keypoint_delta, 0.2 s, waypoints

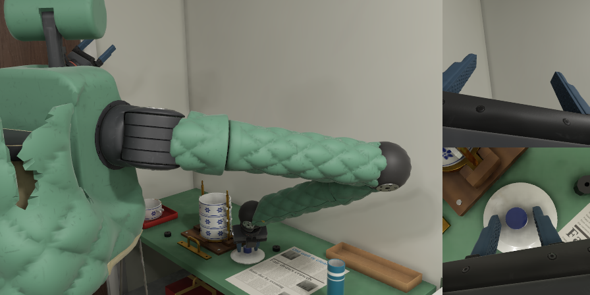R 64 781 1519, -6 83 56, 99 0 11, 48. L -441 87 1804, 65 -60 47, 73 32 -60, 110. Camera 819, -1 27 96, 100 3 0

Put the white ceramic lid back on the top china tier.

R500500498540498507461499497 L501500499499500503498500501
